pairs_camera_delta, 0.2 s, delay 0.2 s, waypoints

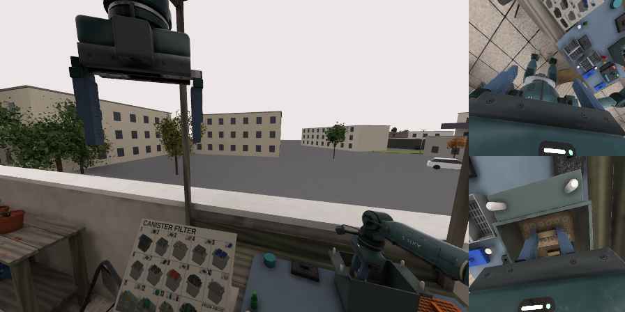R 427 413 545, -17 97 19, 30 -13 95, 35. L -113 -29 208, 0 99 14, 96 -4 29, 110. Base. Camera 607, 0 -99 -14

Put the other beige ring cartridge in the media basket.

R: position x=+1 y=+52 z=+6 rotation rx=+0.1 ry=+0.1 rz=+0.0 grip=-6 | L: position x=+0 y=+0 z=+0 | base forward=+0 left=+0 turn_left=+0.0
